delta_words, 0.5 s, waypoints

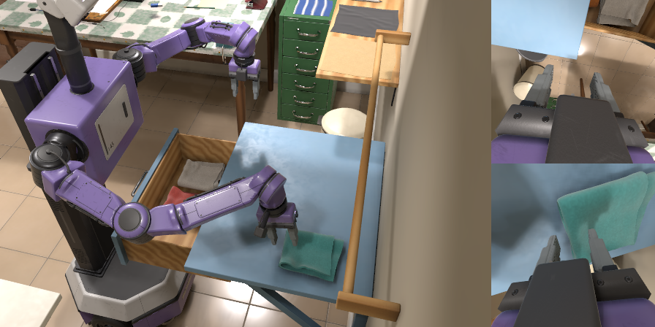R 73 1034 771, 22 97 -6, 94 -23 -25, 47. L -29 934 1306, 0 100 0, -97 0 26, 61. Base. Camera 1865, -2 70 72, 100 3 0

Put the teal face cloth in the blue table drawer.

R right 9 down 28 near 2 tipleft 1 L right 0 tipaway 0
